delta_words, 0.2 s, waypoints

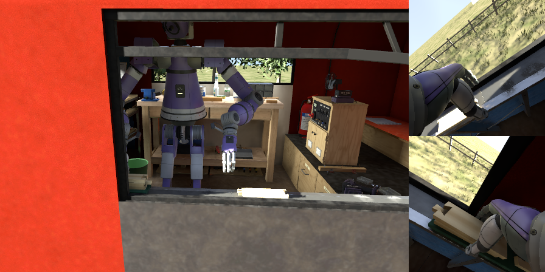R -362 512 1108, 11 99 0, -4 1 -100, 72, tips 15 3 125, 21 91 126, 4 89 125, -13 90 122. L 103 460 1107, 0 100 0, 6 0 100, 68, tips 15 -5 124, 21 -88 125, 4 -88 125, -13 -89 122. Base. Camera 1293, 0 28 96, 100 -1 0

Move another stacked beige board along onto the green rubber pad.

R right 0 close 7t500504500i500498500m500498500r500495500 L right 0 tipaway 0 open 1t500500500i500499500m500499500r500500500 B500500500
